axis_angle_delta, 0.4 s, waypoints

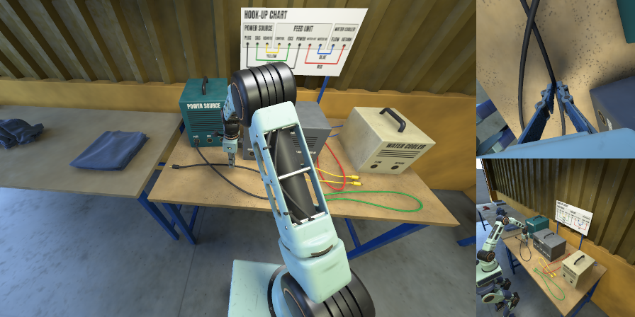R 537 226 53, 0 1 -100, 100 -6 -1, 9. Base. Camera 0 143 662, 69 7 -72, 10 -100 0

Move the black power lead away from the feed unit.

position: -3.7 -15.6 0.6; rotation: -0.06 0.01 -1.00 12.5; gripper: 0.0
base: 0.0 0.0 0.0
